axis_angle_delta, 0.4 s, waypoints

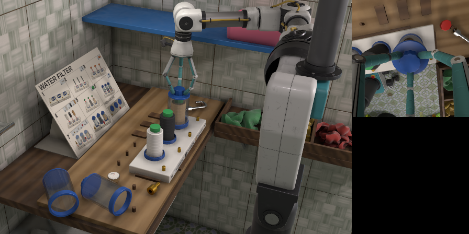R 453 -539 982, 1 2 -100, -65 -76 -2, 37, tips 0 -25 199, 20 12 199, -22 13 199. Base. Camera -25 841 1702, 29 -82 -50, -93 -36 5

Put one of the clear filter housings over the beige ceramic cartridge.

position: -0.2 0.1 -0.1; rotation: 0.01 0.04 -1.00 13.4; gripper: 2.2; thumb: -0.1 2.5 -0.7; index: -3.7 -1.7 -1.6; middle: 3.5 -2.1 -1.5
base: 0.0 0.0 0.0
